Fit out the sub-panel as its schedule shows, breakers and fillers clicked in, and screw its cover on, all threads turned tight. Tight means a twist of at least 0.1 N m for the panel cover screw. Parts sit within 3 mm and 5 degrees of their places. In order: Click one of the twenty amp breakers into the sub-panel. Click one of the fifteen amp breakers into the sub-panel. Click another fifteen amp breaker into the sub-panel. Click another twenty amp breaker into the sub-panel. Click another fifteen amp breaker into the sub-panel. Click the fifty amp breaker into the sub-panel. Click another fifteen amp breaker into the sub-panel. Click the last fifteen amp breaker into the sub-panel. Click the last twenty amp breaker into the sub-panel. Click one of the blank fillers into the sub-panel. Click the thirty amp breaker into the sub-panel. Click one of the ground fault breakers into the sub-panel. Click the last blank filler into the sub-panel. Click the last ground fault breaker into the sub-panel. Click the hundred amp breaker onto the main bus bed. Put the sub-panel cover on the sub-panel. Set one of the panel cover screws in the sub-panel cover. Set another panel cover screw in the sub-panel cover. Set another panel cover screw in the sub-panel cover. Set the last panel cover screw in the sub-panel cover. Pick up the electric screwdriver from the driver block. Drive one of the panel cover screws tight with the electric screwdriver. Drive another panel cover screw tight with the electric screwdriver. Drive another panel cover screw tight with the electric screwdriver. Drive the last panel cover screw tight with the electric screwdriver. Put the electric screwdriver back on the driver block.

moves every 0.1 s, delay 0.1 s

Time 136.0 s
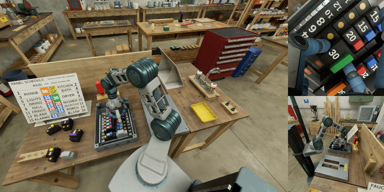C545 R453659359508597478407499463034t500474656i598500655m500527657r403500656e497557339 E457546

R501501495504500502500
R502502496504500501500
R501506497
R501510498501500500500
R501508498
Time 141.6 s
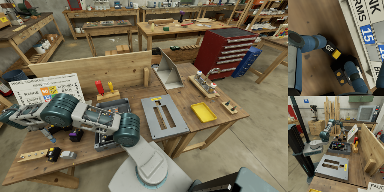C545 R340657341475591532578500562052t500465658i624500638m500535657r376500638e423578310 E457546

R500524502500499500500
R501528502
R500522501
R500513500
hold
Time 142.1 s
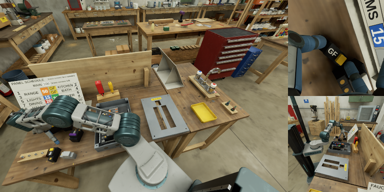C545 R340667341475591532578499563052t500465658i624500638m500535657r376500638e421581311 E457546

hold
Rt500505500m500494500
Rt500512500m500488500
Rt500507500m500494500
Rt500503498i499500501m500493497r502500502
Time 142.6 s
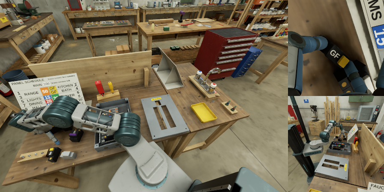C545 R339668341474591532578500563043t500469658i624500638m500532658r376500638e421582311 E457546

Ri497500502r503500503
Ri496500503r504500503
Ri496500504
Ri496500504r503500502
Ri496500504r504500503
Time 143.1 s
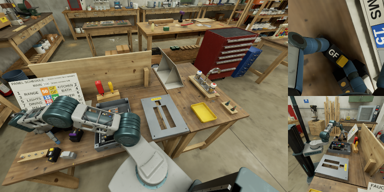C545 R340668341475591532578499563040t500471656i621500641m500530657r380500641e421582311 E457546

Ri498500501
R500498500i501500499
R500486500499499500500
R501470502499498500500t500503499m500495498r501500501
R504453506499495499500t500504499m500494498r502500502
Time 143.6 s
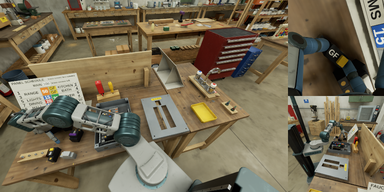C545 R340667341475591532577499563038t500471656i618500643m500528656r383500644e422581311 E457546

R507443509498491497500t500505499i499500500m500493498r503500502
R510440514497485494500t500506498i499500501m500492497r503500503
R514441518497479492500t500507498i497500502m500490497r503500502
R518444522497474490500i494500504m500489496r503500502
R522448523497470489500t500508497i495500503m500487495r501500501
